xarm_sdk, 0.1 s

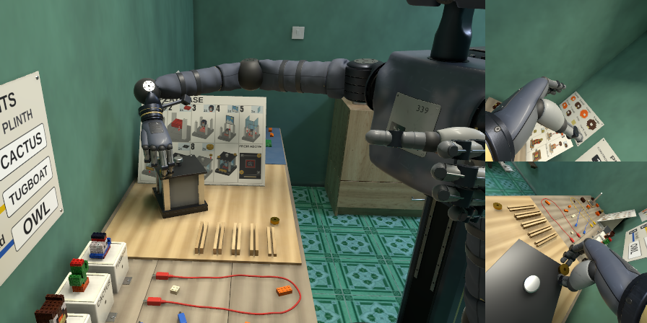R 589 -360 153, 0 1 -100, 3 100 1, 24, tips 15 26 124, 24 66 125, 7 66 126, -10 40 66, -21 39 60. L 517 364 481, 95 -28 14, -25 -95 -21, 96, tips 15 12 123, 21 -106 124, 4 -106 125, -13 -107 122, -28 -104 102. Base. Camera 792 610 608, -37 -84 -40, -92 40 3
right.set_servo_cartesian([588.9, -359.9, 152.7, 179.1, 0.0, 178.2])
right.set_gripper_position(215)
right.move_thumb(15.1, 26.4, 124.4)
right.move_index(23.6, 65.8, 125.5)
right.move_middle(6.6, 65.6, 125.6)
right.move_ring(-9.8, 40.3, 65.6)
right.move_little(-21.5, 39.0, 59.5)
left.set_servo_cartesian([517.3, 364.0, 480.8, -56.4, -75.1, -139.1])
left.set_gripper_position(850)
left.move_thumb(15.0, 12.0, 123.1)
left.move_index(21.1, -105.6, 124.2)
left.move_middle(4.0, -106.2, 125.3)
left.move_ring(-12.6, -106.9, 121.5)
left.move_little(-28.2, -104.4, 102.2)
base.move(0.0, 0.0, 0.0)

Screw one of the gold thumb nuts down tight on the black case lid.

right.set_servo_cartesian([588.1, -360.7, 152.5, 179.5, -0.4, 180.3])
right.set_gripper_position(188)
right.move_thumb(15.1, 27.4, 124.4)
right.move_index(23.6, 64.3, 125.4)
right.move_middle(6.6, 64.6, 125.6)
right.move_ring(-9.8, 40.3, 65.1)
right.move_little(-21.3, 39.0, 59.5)
left.set_servo_cartesian([516.4, 363.6, 481.3, -56.2, -75.0, -139.3])
